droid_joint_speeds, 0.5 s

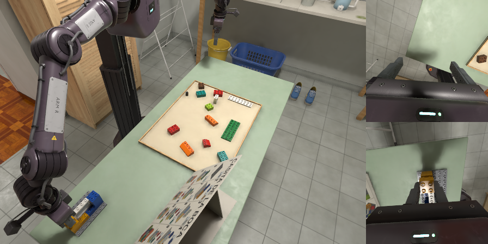R joints 69 96 -133 43 -37 43 -13, 83 -805 83, 0 0 -100, -94 33 0, 31. L joints -49 130 28 120 -53 9 149, 403 280 178, 0 0 -100, 0 -100 0, 110. Torso joints 806. Base. Camera 478 -962 795, -14 66 -74, 97 22 1

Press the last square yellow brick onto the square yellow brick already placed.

[-0.35, -0.04, 0.12, 0.07, 0.32, 0.04, 0.28, 1.00, 0.00, 0.00, 0.00, 0.00, 0.00, 0.00, 0.00, 0.00, 0.000, 0.000, 0.000, 0.000]
